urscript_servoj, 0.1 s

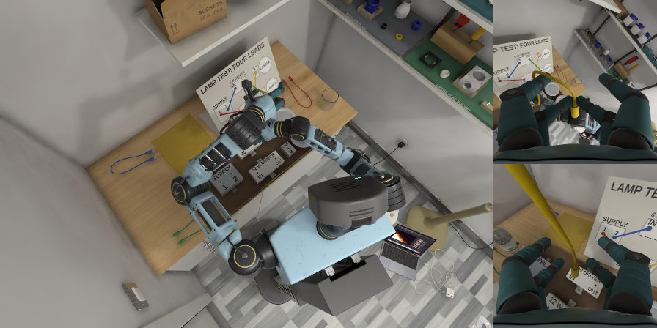R joints 32 20 -36 118 38 -67 96, 522 28 257, 57 66 -50, 74 -67 -3, 66, tips 19 -41 131, 19 41 131, -19 26 131, -19 -25 131. L joints 83 18 -33 113 65 -92 154, 463 -18 545, 59 -65 -47, -42 -75 51, 66, tips 19 42 131, 19 -41 131, -19 -9 126, -19 9 126. Torso joints 826. Base. Camera 44 251 1260, 32 -15 -94, -41 -91 0
servoj([0.5547, 0.3436, -0.6319, 2.0558, 0.6625, -1.1649, 1.6825]) # right
rq_move(104) # right
set_thumb([0.019, -0.041, 0.131]) # right
set_index([0.019, 0.041, 0.131]) # right
set_middle([-0.019, 0.026, 0.131]) # right
set_ring([-0.019, -0.025, 0.131]) # right
servoj([1.4433, 0.3211, -0.5815, 1.9747, 1.1316, -1.6134, 2.6951]) # left
rq_move(103) # left
set_thumb([0.019, 0.042, 0.131]) # left
set_index([0.019, -0.041, 0.131]) # left
set_middle([-0.019, -0.009, 0.126]) # left
set_ring([-0.019, 0.009, 0.126]) # left
set_torso([0.826])
set_base([0.000, 0.000, 0.0000])

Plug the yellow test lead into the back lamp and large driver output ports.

servoj([0.5567, 0.3462, -0.6277, 2.0642, 0.6662, -1.1722, 1.6856]) # right
set_thumb([0.019, -0.042, 0.131]) # right
set_middle([-0.019, 0.004, 0.119]) # left
set_ring([-0.019, -0.004, 0.119]) # left
